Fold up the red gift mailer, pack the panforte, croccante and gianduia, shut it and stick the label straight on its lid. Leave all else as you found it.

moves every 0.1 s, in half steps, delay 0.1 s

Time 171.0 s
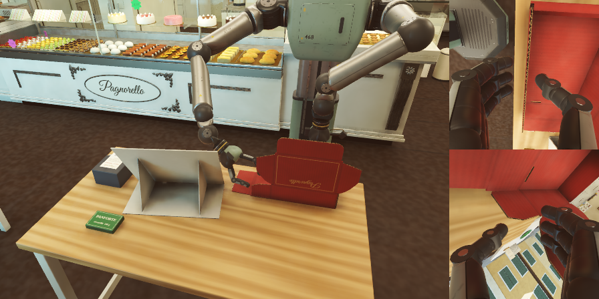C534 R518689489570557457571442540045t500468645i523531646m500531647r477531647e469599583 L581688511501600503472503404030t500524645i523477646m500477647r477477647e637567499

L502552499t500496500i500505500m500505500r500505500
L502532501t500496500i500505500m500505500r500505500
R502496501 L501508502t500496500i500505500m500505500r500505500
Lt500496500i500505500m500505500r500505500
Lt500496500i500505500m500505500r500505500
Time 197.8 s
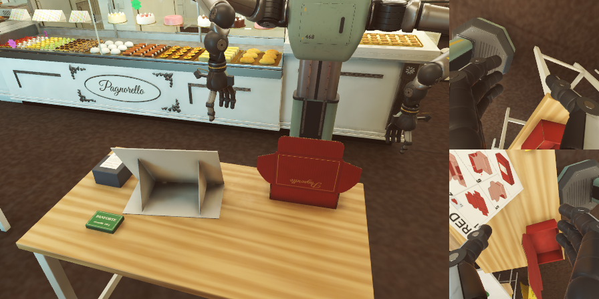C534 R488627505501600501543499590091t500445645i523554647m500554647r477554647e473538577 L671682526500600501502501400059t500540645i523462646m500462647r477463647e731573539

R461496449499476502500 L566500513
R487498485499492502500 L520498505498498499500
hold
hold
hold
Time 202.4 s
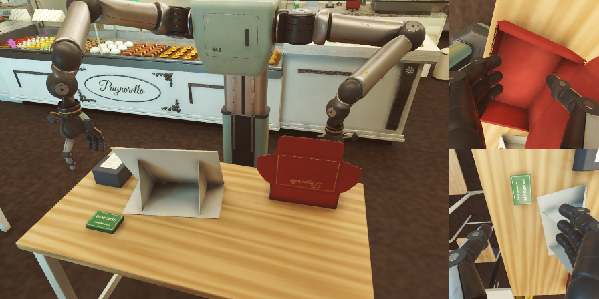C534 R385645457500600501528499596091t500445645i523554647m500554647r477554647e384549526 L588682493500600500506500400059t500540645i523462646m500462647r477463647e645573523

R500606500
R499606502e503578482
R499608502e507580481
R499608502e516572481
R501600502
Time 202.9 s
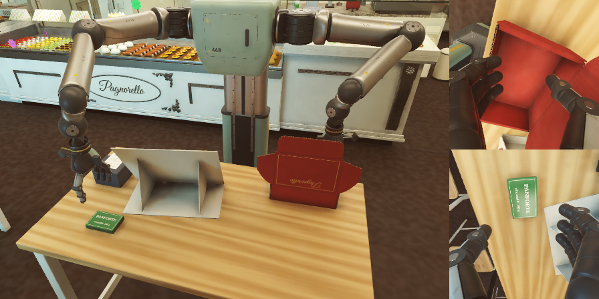C534 R385672456500600501528499596091t500445645i523554647m500554647r477554647e385566522 L588682493500600500506500400059t500540645i523462646m500462647r477463647e645573523

R501560504
R501518504
R499498502
hold
R499504502
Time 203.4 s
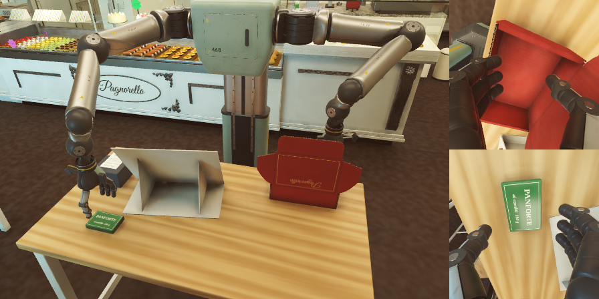C534 R385686456500600500528500596091t500445645i523554647m500554647r477554647e387575520 L588682493500600500506500400059t500540645i523462646m500462647r477463647e645573523

R496536501500498500500
R494568502
R497570503
R497560503
R499550502498500501500
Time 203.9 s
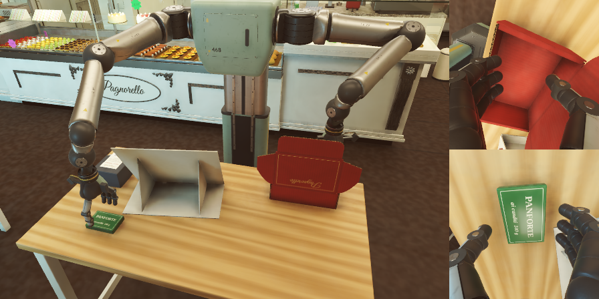C534 R384698456500600501528499596091t500445645i523554647m500554647r477554647e391583517 L588682493500600500506500400059t500540645i523462646m500462647r477463647e645573523

R501544502
R499526502
hold
Rm500499500r500499500
hold
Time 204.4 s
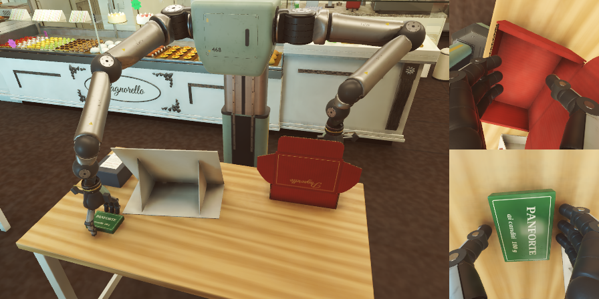C534 R384707456500600500528500596091t500445645i523554647m500554647r477554647e395590516 L588682493500600500506500400059t500540645i523462646m500462647r477463647e645573523

Rt500504500i500499500
Rt500507500i500496500m500496500r500496500
Rt500511500i500493500m500493500r500492500
Ri500490500m500490500r500489500
Rt500507500i500489500m500488500r500488500
Rt500495500i500501500m500501500r500501500
Rt500498500i500501500m500501500r500501500
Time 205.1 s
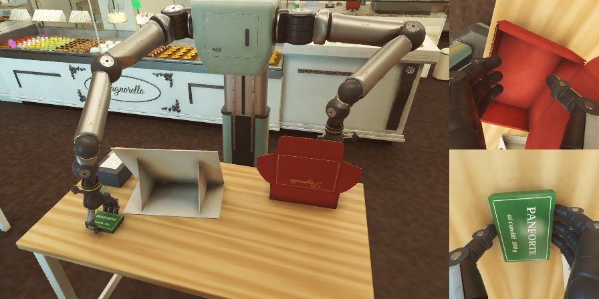C534 R384707456500600500528500596073t500454645i523545647m500545647r477545647e395590516 L588682493500600500506500400059t500540645i523462646m500462647r477463647e645573523

Rt500506500i500498500m500499500r500498500
Rt500517498i500490499m500490499r500490499
Rt500517498i500489499r500489499
R501500502t500516498i500488499m500488499r500488499
Rt500516498r500488500
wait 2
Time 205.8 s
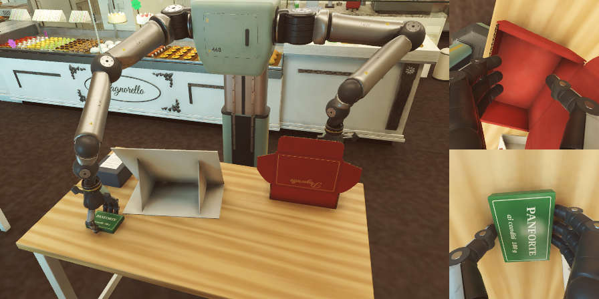C534 R384707456500600500528500596070t500456645i523544646m500543646r477543646e395590516 L588682493500600500506500400059t500540645i523462646m500462647r477463647e645573523

R498468501
R498434501
R499404502
R502390506
R501380504
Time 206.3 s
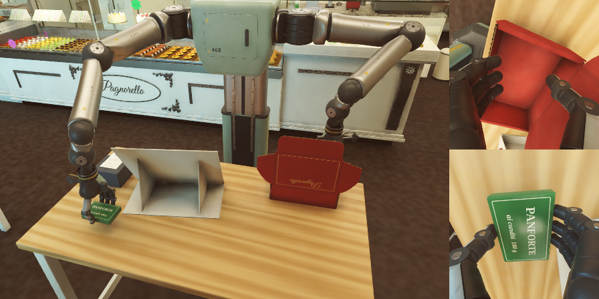C534 R384692456500600500527500596070t500455645i523543646m500543646r477543647e389581519 L588682493500600500506500400059t500540645i523462646m500462647r477463647e645573523

R501380502
R499382502e487430514
R499380502e493432512
R501382502e499434511
R501382504
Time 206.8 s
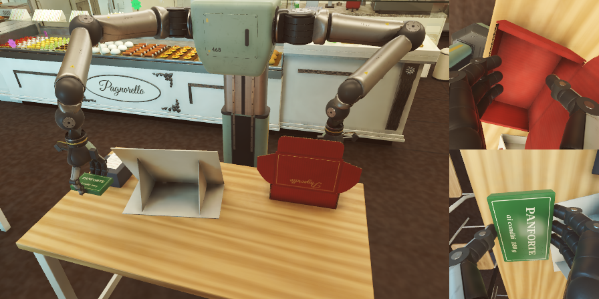C534 R384657456500600499527501596069t500455645i523543646m500543646r477543647e382557526 L588682493500600500506500400059t500540645i523462646m500462647r477463647e645573523

R503382512
R506384523e499434525
R510394543e493430541
R512410557e491432550
R509446541e497456534
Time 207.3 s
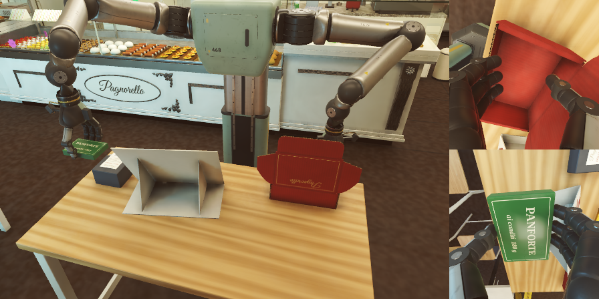C534 R385630462500600499527501596070t500455645i523543646m500543646r477543647e381543533 L588682493500600500506500400059t500540645i523462646m500462647r477463647e645573523

R505480517e502484508
Re505498495
hold
hold
hold
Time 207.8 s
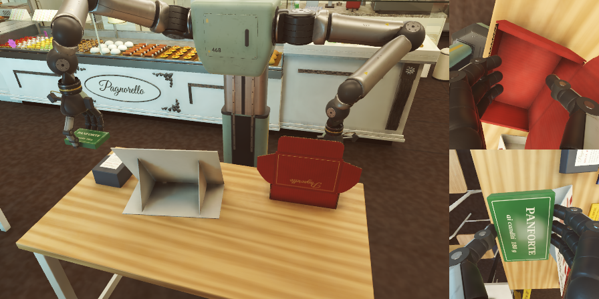C534 R386626466500600500527500596070t500455645i523543646m500543646r477543647e380537538 L588682492500600500506500400059t500540645i523462646m500462647r477463647e645573523

hold
R498496507
hold
hold
hold
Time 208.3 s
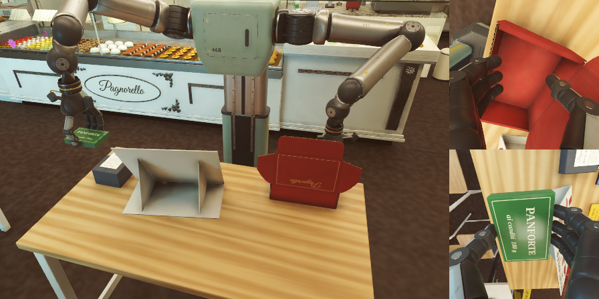C534 R386625466500600500527500596070t500455645i523543646m500543646r477543647e380537538 L588682493500600500506500400059t500540645i523462646m500462647r477463647e645573523

B498502500
B493510500
B486520500
B479530500
B472538500
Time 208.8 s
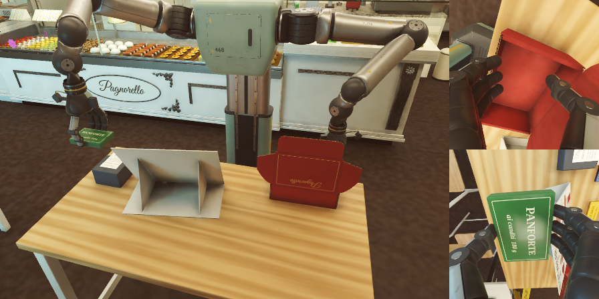C534 R391626468500600500528500596070t500455645i523543646m500543646r477543647e385537540 L593682495501600500506500400059t500540645i523462646m500462647r477463647e650573525

B468545500
B465548500
B463551500
B464550500
B467546500
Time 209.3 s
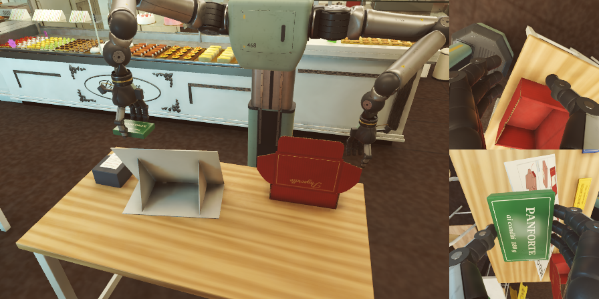C534 R423625479500600500527500596070t500455645i523543646m500543646r477543647e413537550 L625682506500600500506500400059t500540645i523462646m500462647r477463647e678573535

B469542500
B475535500
B481527501
B488517500
hold
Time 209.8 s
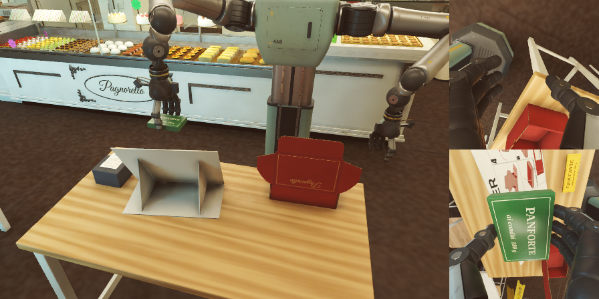C534 R447625487499600500527500596070t500455645i523543646m500543646r477543647e438537558 L648682514500600500506500400059t500540645i523462646m500462647r477463647e703573543

hold
hold
hold
hold
hold
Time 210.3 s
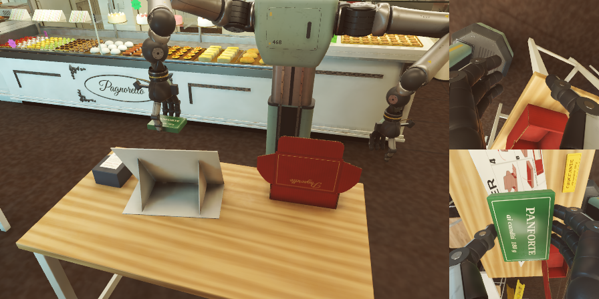C534 R445626487500600500527500596070t500455645i523543646m500543646r477543647e440537559 L647682513500600500506500400059t500540645i523462646m500462647r477463647e705573544

hold
hold
hold
hold
R540518518497500497500
